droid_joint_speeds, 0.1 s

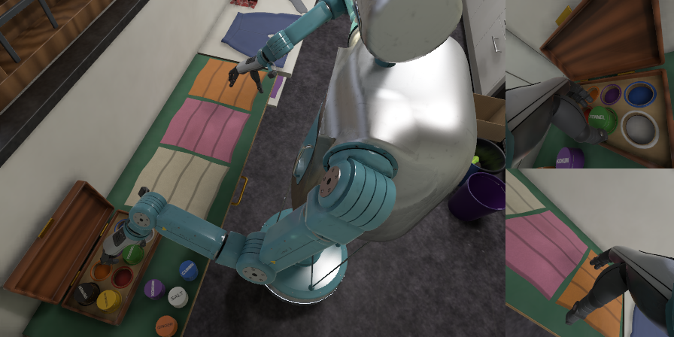R joints 42 76 -70 126 25 -53 70, 400 -321 903, 0 0 -100, 100 0 0, 96, tips 15 -12 123, 21 106 124, 4 106 125. L joints 24 14 -6 86 -13 -80 49, 535 356 851, 0 0 -100, -71 -71 0, 63, tips 15 -8 124, 21 -85 125, 4 -86 125. Torso joints 371. Base. Camera 162 506 1696, 12 -52 -85, -96 -29 4

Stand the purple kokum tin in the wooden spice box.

[0.00, 0.00, 0.00, 0.01, -0.01, -0.01, 0.01, 0.00, 0.000, 0.000, 0.000, 0.000, 0.000, 0.000, 0.000, 0.000, 0.000, -0.25, 0.17, 0.18, 0.67, 0.17, -0.38, -0.19, 0.34, 0.000, 0.000, 0.000, 0.000, 0.000, 0.000, 0.000, 0.000, 0.000, 0.000, 0.000, 0.000, 0.00]
